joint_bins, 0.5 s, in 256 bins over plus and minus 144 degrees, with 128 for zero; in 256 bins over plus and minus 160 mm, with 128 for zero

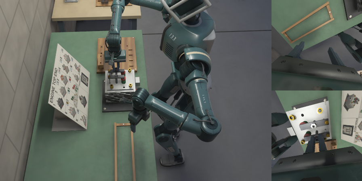R joints 104 9 -103 95 103 -78 -7, 405 31 198, 0 0 -100, 100 1 0, 13. L joints 120 97 -113 128 -88 98 -9, 300 396 211, 0 -1 -100, -66 -75 1, 82. Torso joints 439. Base. Camera 367 1119 1382, -4 -62 -79, -100 6 1

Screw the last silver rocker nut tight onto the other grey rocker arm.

131 127 124 128 131 132 182 17 128 128 128 128 128 128 128 190 128 128 128 128
